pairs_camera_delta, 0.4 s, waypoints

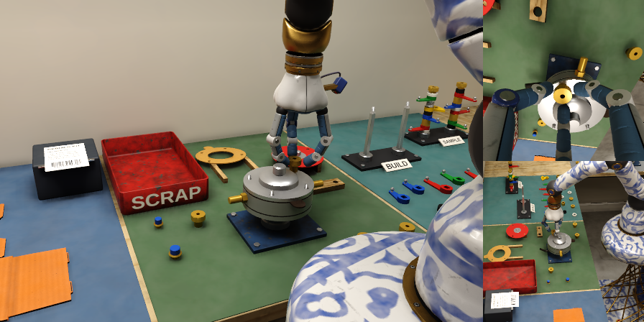R 94 -9 757, -3 91 42, 8 42 -90, 30, tips 0 -23 147, 20 12 146, -20 12 146. Base. Camera 429, 3 -91 -42

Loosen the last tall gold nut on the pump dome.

position x=+0 y=+0 z=+0 rotation rx=+0.0 ry=-1.1 rz=-0.6 grip=-6 thumb thumb_x=+0 thumb_y=+6 thumb_z=-1 index index_x=-3 index_y=-2 index_z=+0 middle middle_x=+4 middle_y=-3 middle_z=+0 | base forward=+0 left=+0 turn_left=+0.0
